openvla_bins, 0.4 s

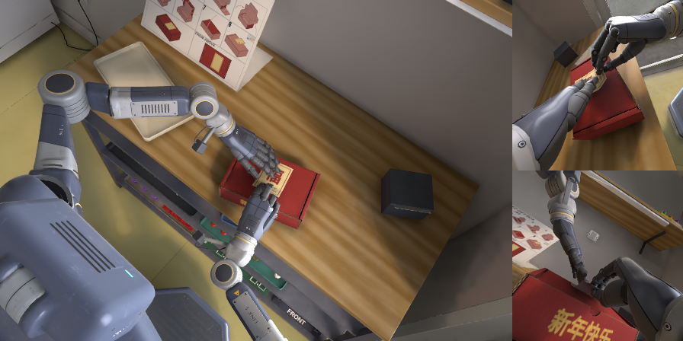R 23 51 1064, 35 -50 80, 30 -75 -59, 0, tips 15 43 123, 24 52 125, 6 53 124, -10 43 56, -22 42 51. L -48 -15 1125, -14 49 86, -95 -31 1, 30, tips 56 -104 75, 27 -143 97, 5 -154 102, -18 -145 97, -40 -123 85. Base. Camera 1889, 8 -44 -89

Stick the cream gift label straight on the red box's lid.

128 128 128 128 128 128 0 128 128 128 128 128 128 128 128 128 128 128 128 128 128 128 122 132 141 128 128 128 78 128 128 128 128 128 128 128 128 128 128 129 129 128 128 128 128 128 128
